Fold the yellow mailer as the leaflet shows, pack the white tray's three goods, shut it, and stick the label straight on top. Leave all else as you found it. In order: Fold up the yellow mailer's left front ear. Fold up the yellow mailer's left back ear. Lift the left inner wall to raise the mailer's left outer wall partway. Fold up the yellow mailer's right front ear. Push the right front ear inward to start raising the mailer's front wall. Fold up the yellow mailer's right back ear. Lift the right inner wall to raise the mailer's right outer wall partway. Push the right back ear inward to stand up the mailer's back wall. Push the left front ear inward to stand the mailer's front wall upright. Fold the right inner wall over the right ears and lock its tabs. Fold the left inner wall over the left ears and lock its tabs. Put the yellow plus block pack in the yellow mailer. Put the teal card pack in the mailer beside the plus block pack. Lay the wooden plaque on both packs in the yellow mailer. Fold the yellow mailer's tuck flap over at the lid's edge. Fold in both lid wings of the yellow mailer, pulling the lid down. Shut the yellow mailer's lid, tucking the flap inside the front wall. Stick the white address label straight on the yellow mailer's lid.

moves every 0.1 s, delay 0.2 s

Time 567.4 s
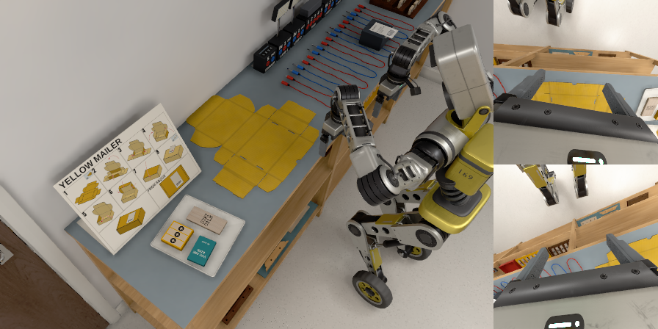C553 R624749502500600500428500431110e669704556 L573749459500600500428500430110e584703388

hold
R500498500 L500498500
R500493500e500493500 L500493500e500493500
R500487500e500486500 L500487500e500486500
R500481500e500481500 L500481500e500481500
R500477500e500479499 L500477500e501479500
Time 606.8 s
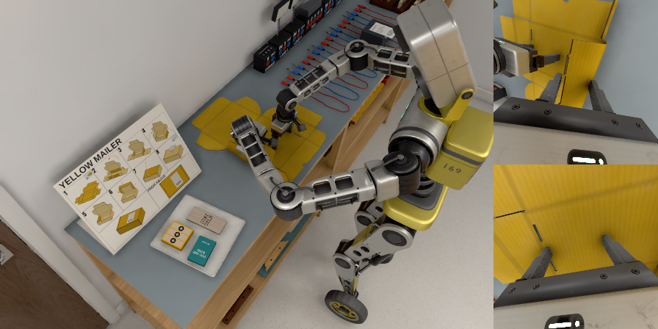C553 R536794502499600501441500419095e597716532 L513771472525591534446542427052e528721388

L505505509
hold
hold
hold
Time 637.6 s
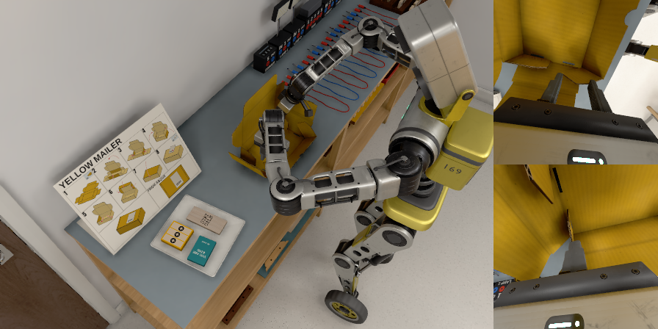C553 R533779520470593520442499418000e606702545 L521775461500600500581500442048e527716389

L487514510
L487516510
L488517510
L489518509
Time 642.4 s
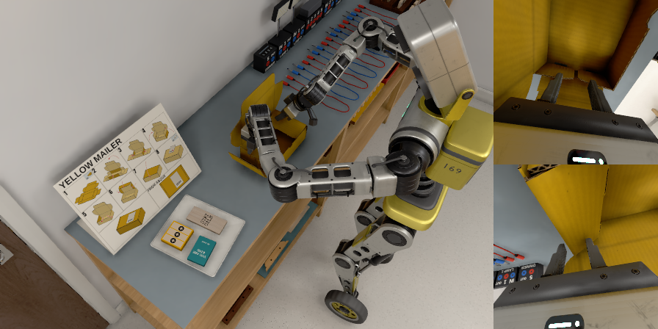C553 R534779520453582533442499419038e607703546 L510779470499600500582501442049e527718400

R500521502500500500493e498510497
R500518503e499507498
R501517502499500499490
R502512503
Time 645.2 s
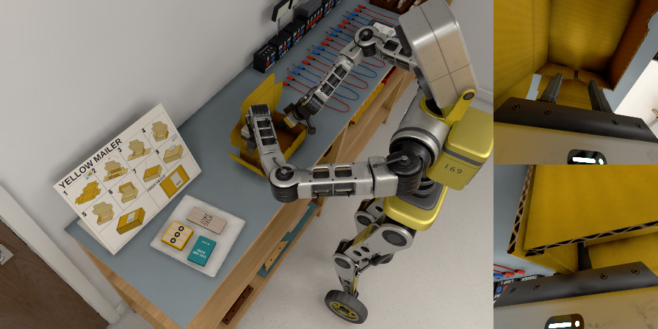C553 R535792521455583533441500419009e606711545 L510779470498600501582502442050e527718400

L500472499500509500500
R498519501 L499457499501512501490
L495462495501514501500
R498518501 L490474490501516501500
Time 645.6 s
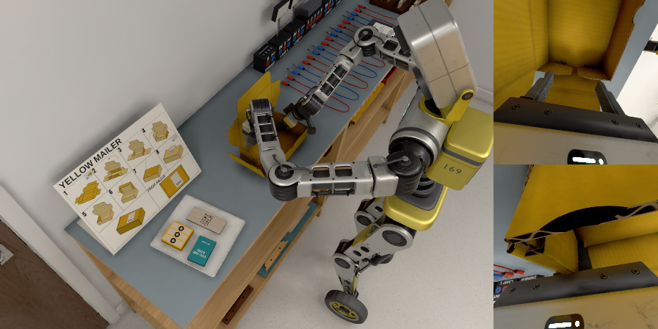C553 R535792521455583533442500419009e606710545 L511769469499600501575502434080e526714399

L486486487501517501500
L484495485500518501500
L482500484500518501500
L481501483501517501500
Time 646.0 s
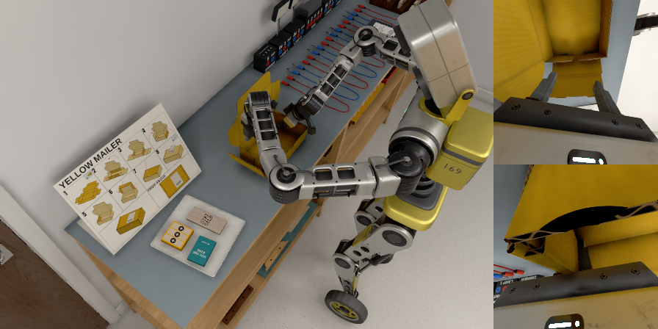C553 R535792521455583533442500419009e606710545 L508759464497600503556504418070e526708393

L482502483501517501500
L483502483501518501500
R498517501501500502500 L482502484501518501500
L482502484500518501500e503498487
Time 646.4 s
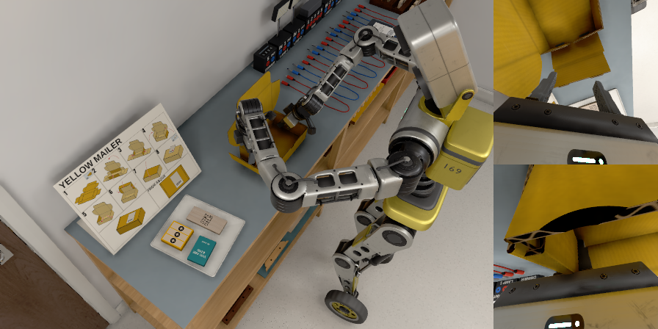C553 R535792521455583533442500419009e606710545 L501758456496600505532507406070e527708386

L482502483500518501500e503495487
L482502483501517501500
L482502483501517501500
L483503484501518501500
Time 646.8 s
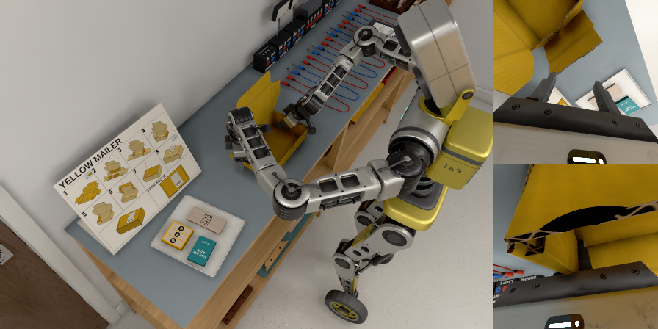C553 R535792521455583533442500419009e606710545 L494758448495600508506508400070e528707380

L484505485501518502500
L485507486501517502500
L487513489500517501500
L490521492500518501500
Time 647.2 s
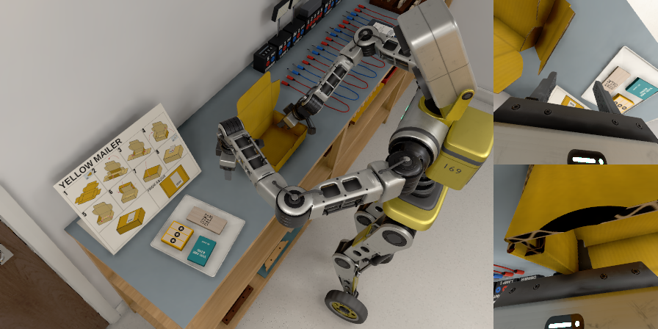C553 R535792521455583533442500419009e606710545 L488758441495599511482510402070e529707375

L494529497501518501500
L497534499501517501500
L498532501501515501500
L500524504501512501500
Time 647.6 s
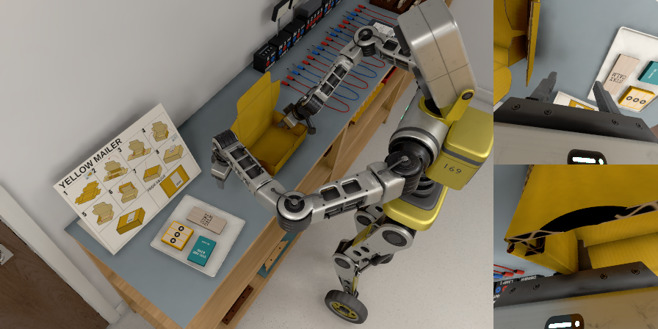C553 R535792521455583533442500419009e606710545 L485766438497599513457511411070e530711374

L510506518503506501500
L520489532505502501500e499496502
L522483535505500502500e499494502
L520487532506500504500e499495501
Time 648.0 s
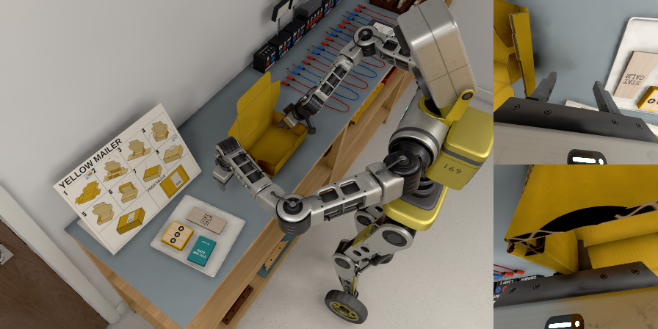C553 R535792521455583533442500419009e606710545 L488774442497598518441513420070e531714374

L517493530506499505500
L513497528505499506500
L509500524503499508500
L505502519501499509500
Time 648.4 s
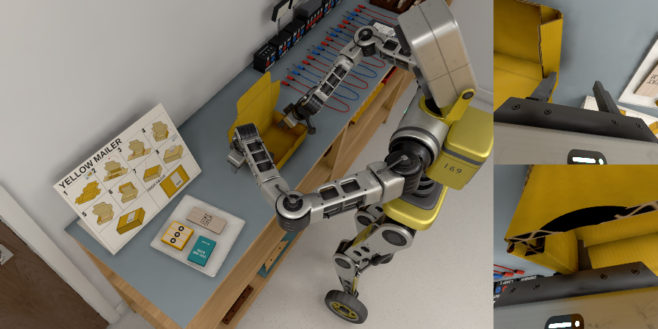C553 R535792521455583533442500419009e606710545 L497768456490596526441515421069e530712375

L503503517500499509500
L502503517500499509500
L501505516501499509500
L501507516502499510500
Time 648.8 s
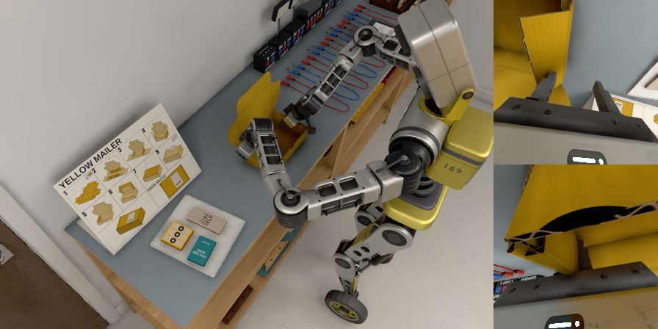C553 R535792521455583533442500419009e606710545 L501768464476593528440508420069e529713378

L501508515502499510500
L500509516502498509500
L499515517503499509500
L498520518505500509484
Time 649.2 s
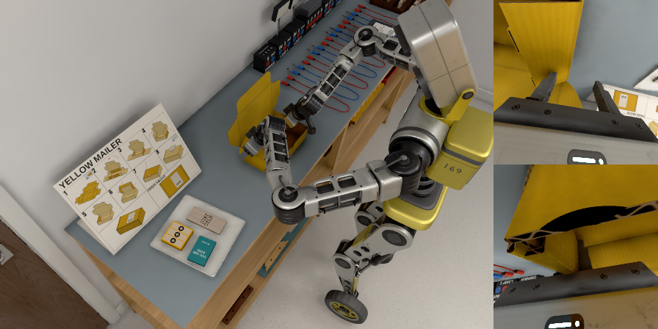C553 R535792521455583533442500419009e606710545 L502769469464589529441502419069e528715382

L499522515504500505500
L500523509501499502484
L501525505e501509506
L499525502499500499493e501507505
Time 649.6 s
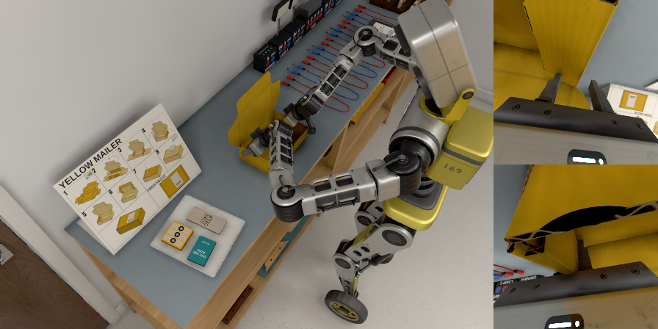C553 R535792521455583533442500419009e606710545 L503776477453582534441500419040e528720386

L498524500e502509503
L497522499499500499493e502508502
L497519498
L498517499499500499490
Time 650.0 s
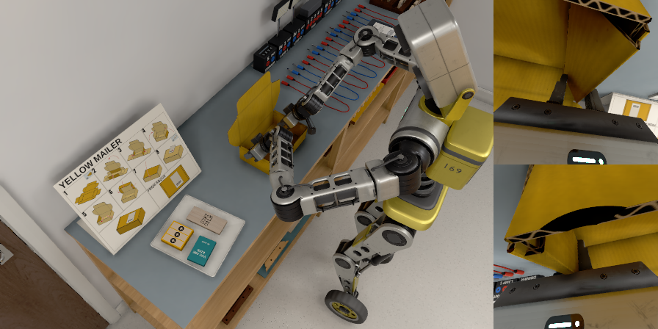C553 R535792521455583533442500419009e606710545 L503785477453581534442500419026e529724389

L497513497
L498509498499501498490
L497506498
L497503498499500498491
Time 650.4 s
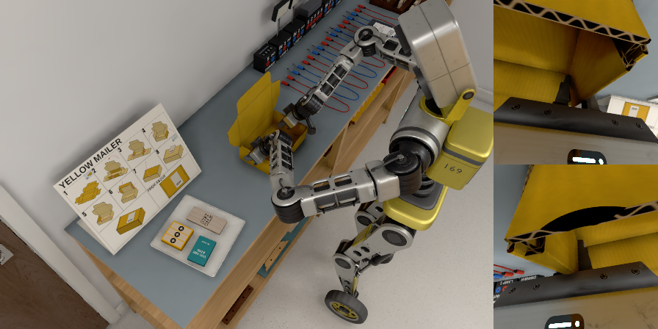C553 R535792521455583533442500419009e606710545 L502787477452581534442500419019e530725388

L497502498
hold
L498506499
L498510499499500500495
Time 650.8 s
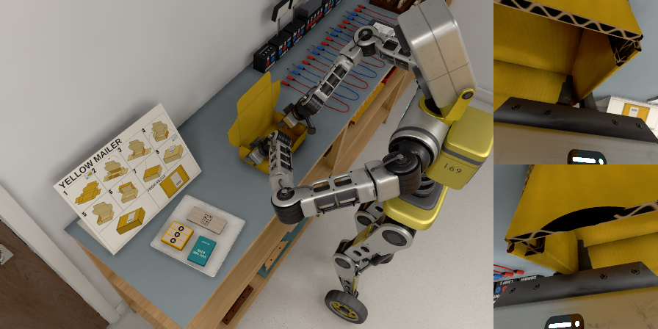C553 R535792521455583533442500419009e606710545 L502788476453581534442500419013e530725388

L498515499
L498519499
L499521500
L499519500499501498497
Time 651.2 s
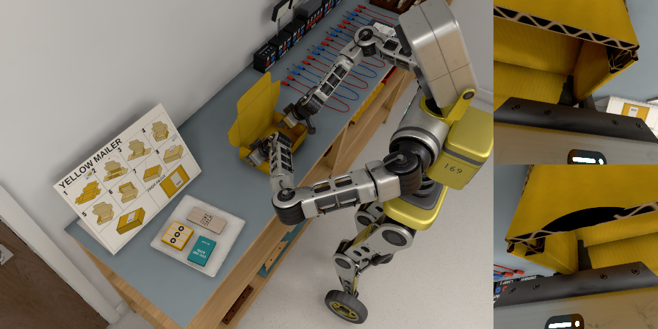C553 R535792521455583533442500419009e606710545 L502788476452581534442500419011e530726387

L499521500499501498500
L499524500
L499525501
L499525501
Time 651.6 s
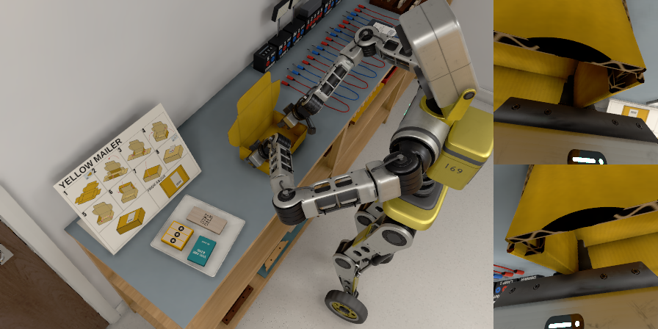C553 R535792521455583533442500419009e606710545 L502791476452581534442500418009e530727388

L499525501
hold
hold
hold
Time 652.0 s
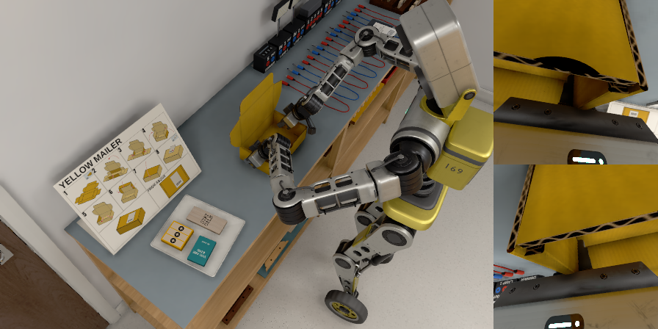C553 R535792521455583533442500419009e606711545 L502791475453582533442500418009e530727388

R496509503501499502500 L498513501500500500500
R494501505501498502500 L497504501501499500500e499498500
R491500506 L495501502502498501500
R490499507502498503500 L495501503501498502500
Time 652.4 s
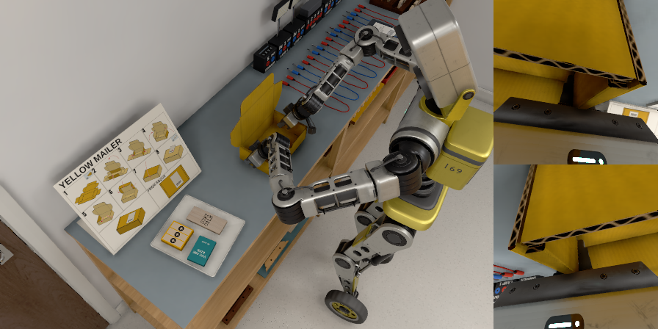C553 R535792521455584532442500418009e606710545 L502791475454583532442499418009e530727389

R489500507502497502500 L495501503501497502500
R487501508501496502500 L494502502501496502500
R488501507501496502500 L495502502501497501500
R491501506501498501525 L496502502501498501525
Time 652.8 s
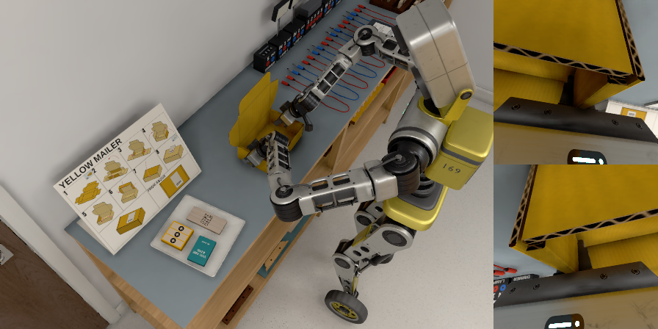C553 R531791524453583530446500416009e606710545 L500791476452583530446500416009e529726390

R495501503501499501500
hold
L499502500
R500499500 L499499500
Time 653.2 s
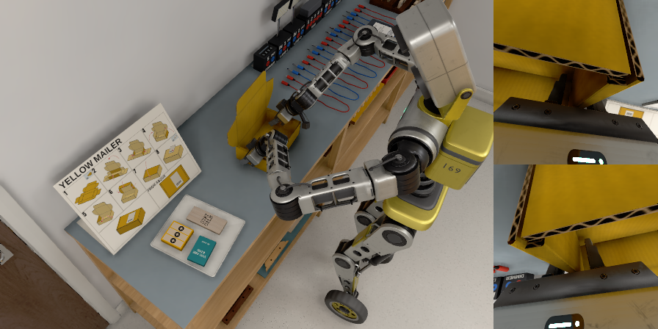C553 R528791525452583529449500414034e606710545 L499791477451582529449500414034e530727391

R500488500 L499488500
R500473501e502481504 L499474500
R500459501500499501500e506472507 L500460498e499494497
R502453502500496501506e512470510 L500453493500499500500e496476491
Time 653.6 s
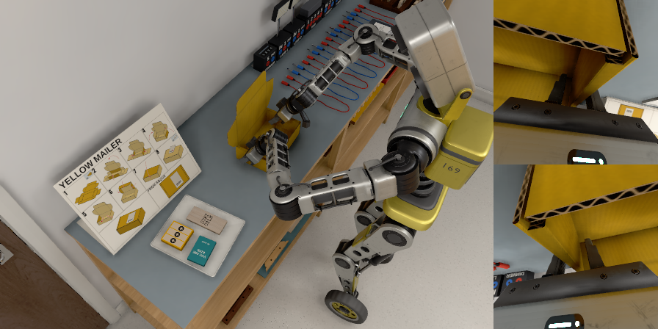C553 R528787526451582529449500414034e606709545 L498787477451582529448500414034e529726391

R505458507500490501500 L501462477499499498500e498472477
R508470512500484501500 L500475460498499497500e504480464
R509478513499482501500 L495488451498499496500
R509483513499481501500 L487495449498499496540
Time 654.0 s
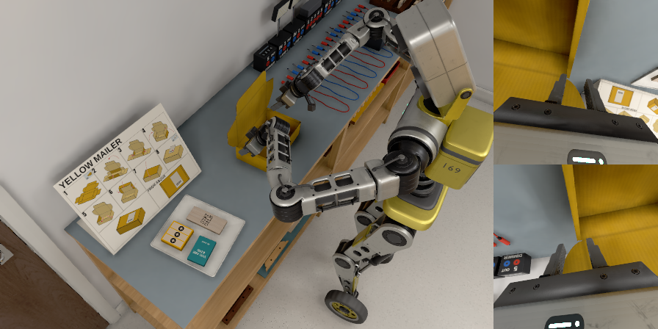C553 R529771527448582526455500411040e612697550 L499771472451583529449500414034e528717384

R509485514500481501500 L478500452498499496540
R510486514500481501500 L472503455498499497540
R510486514500481502500 L468505457498498497526
R510486513500481502500 L465505459498498497500
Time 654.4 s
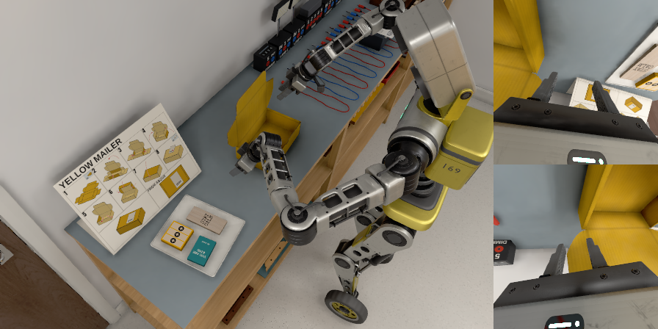C553 R533761534441581507486498401040e625692558 L492768448456586525451500413076e534713366

R511486513500481501500 L463505461498499497500e507495488
R510485513500481501500 L463506462498499497500e504494493
R509486512500481501500 L463506462498499498500
R508488511500481501500 L463506462498499498500
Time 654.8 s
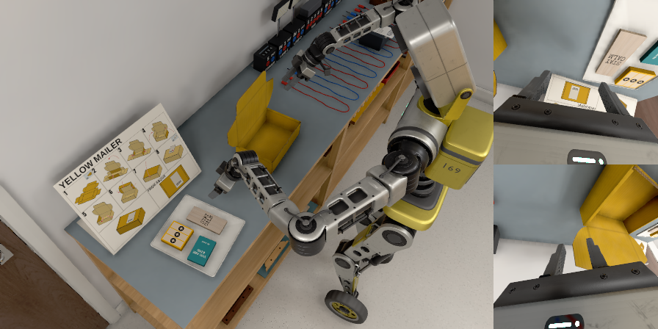C553 R538754539440579489514497401040e637691563 L476770430460589522452500412092e538711359

R506489509500480502500 L463506462499499497500
R504490506500480502500 L463507462499499497500
R502492504500481501500 L462506462498499498500
R499493502500481501500 L464506463498499498500
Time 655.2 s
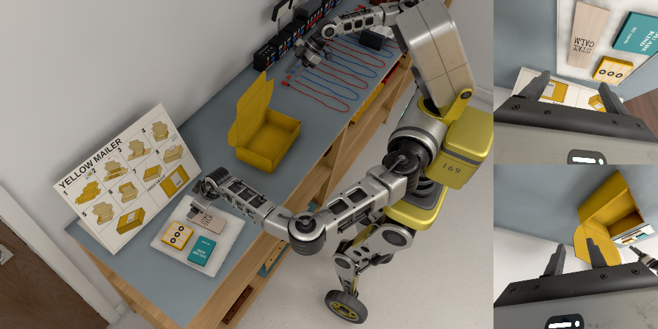C553 R541749544444578472542497409040e643695565 L460772413464591520454501411092e537711359

R496494499500481501500e485503496 L471505469498499498500
R494496497500481502500 L479504478
R493495496500481502500 L489501489
R493497496500481501500 L497500496
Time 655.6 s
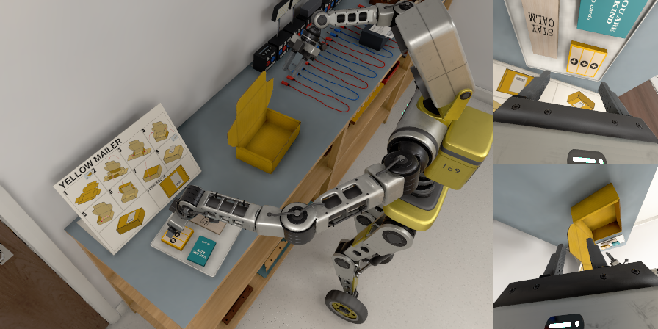C553 R540746544453577456566498425040e639699565 L446775399467593518455501411092e533714367

R493498496500483501500
R494498496500486501500
R497499498500492501500
hold
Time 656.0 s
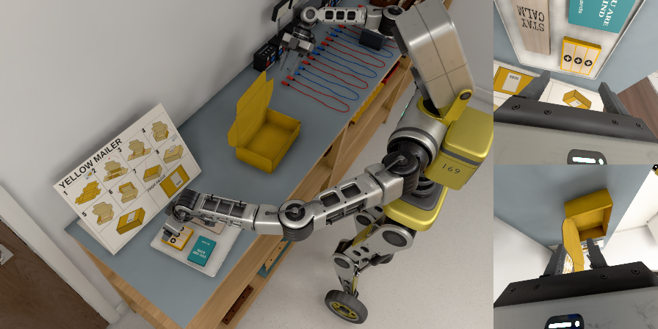C553 R537744542465575445584499445040e629701561 L444775397466593517455500411092e532714370

L500500500
hold
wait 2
R501499500
L501499500
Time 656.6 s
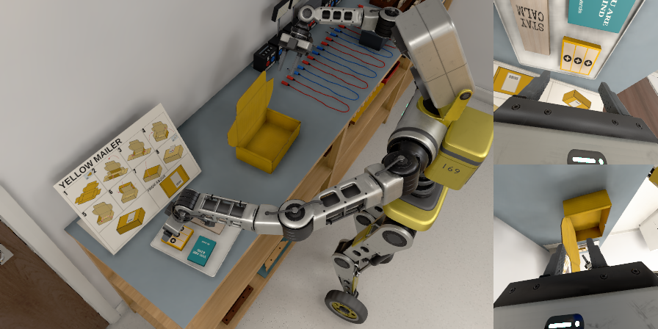C553 R537744542467575443586500449040e626702560 L444775397466593517455500411092e532714370

R501499500
hold
hold
hold
L500510500e499500503
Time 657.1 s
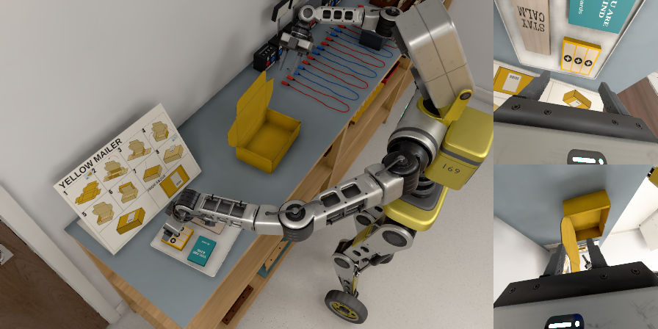C553 R537744542467575443586500449040e627702560 L445774397466593517455500411092e532714369

L501521500
L501531500
L501536500
L501530500
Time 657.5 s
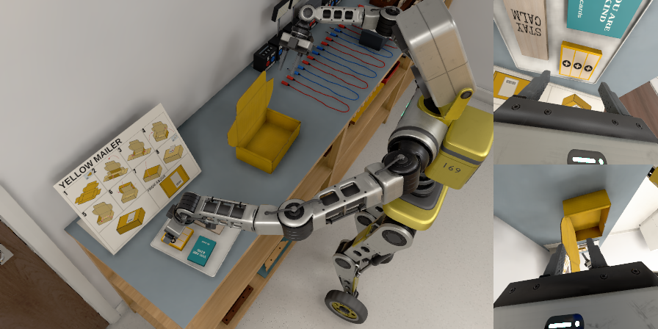C553 R537744542466575443586500449040e627701560 L445780397466593517455500411092e532715370

L500520500
L500509500
hold
hold
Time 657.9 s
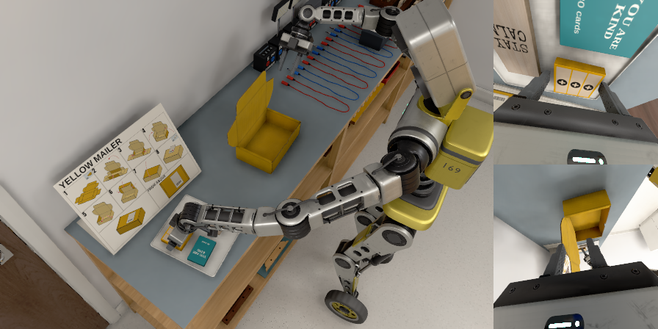C553 R537744542467575443586500449040e627701560 L445792397466593517455500411092e532721374

L500500499500500500496
hold
hold
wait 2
L500500500500500500496
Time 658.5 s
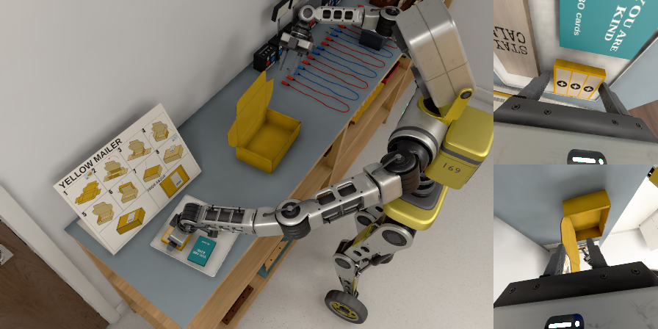C553 R537744542467575443586500449040e627701560 L445792397466593517455500411092e532722375

hold
L500500500500500500496
hold
L500500500500500500496
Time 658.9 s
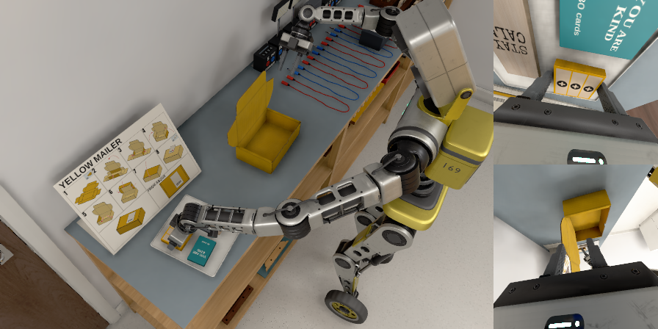C553 R537744542467575443586500449040e627701560 L445792397466593517455500411085e532722375

hold
L500500500500500500496
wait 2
L500498500
L500488500
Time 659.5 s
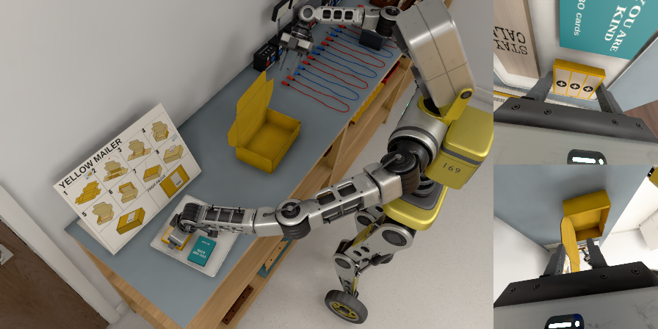C553 R537744542467575443586500449040e627701560 L445792397466593517455500411077e532722375

L500474501
L501460502
L505453504
L515458514
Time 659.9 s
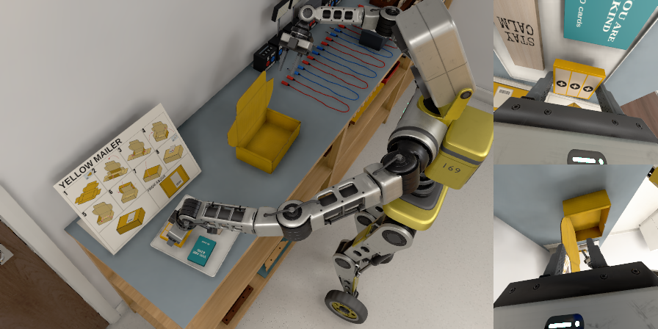C553 R537744542467575443586500449040e627701560 L445784397466593517455500411077e532719372

L525468525e508482479
L532482533
L536492537500501499500
L537498538
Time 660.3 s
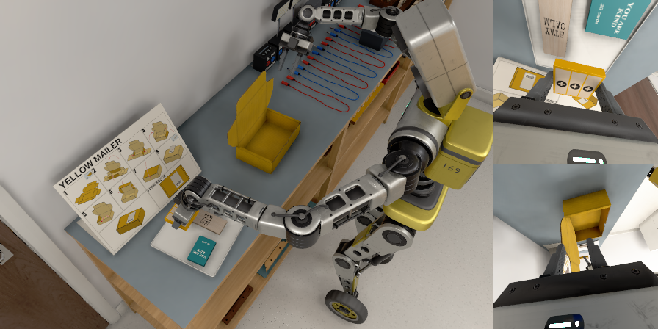C553 R537744542467575443586500449040e627701560 L451769403466592517455500411077e535711363

L537500538
L538501538500501500500
L537500538500502500500
L537500538e495498508
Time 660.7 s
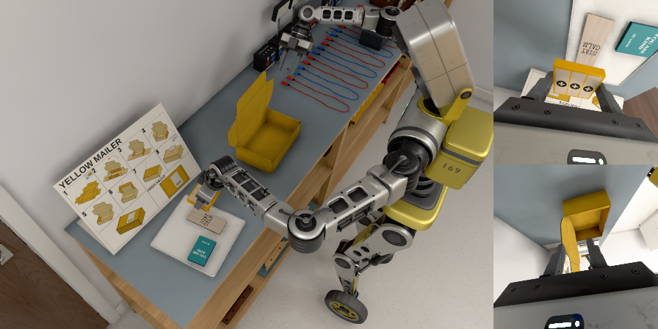C553 R537744542467575443586500449040e627701560 L469767421466593517454499411077e537709360

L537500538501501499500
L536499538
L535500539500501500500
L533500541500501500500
